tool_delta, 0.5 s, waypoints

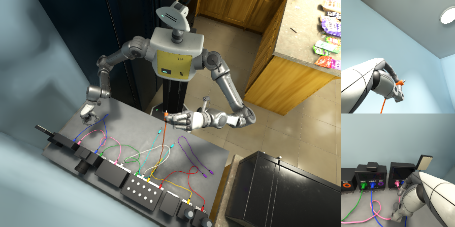R -498 1063 487, 21 93 -31, -83 0 -55, 11, tips 17 32 122, 18 70 124, 7 47 80, -11 43 72. L 4 552 280, -99 11 6, 13 81 57, 0, tips 18 -43 122, 19 -65 123, 7 -48 67, -11 -47 60. Base. Camera 1229, 3 88 47, 100 -4 0

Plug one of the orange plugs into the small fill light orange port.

R500500500500500500501t501500500i500500500m500500500r500500499 L596366481513523523500t505464475i509538470m500501500r500501500 B500500500
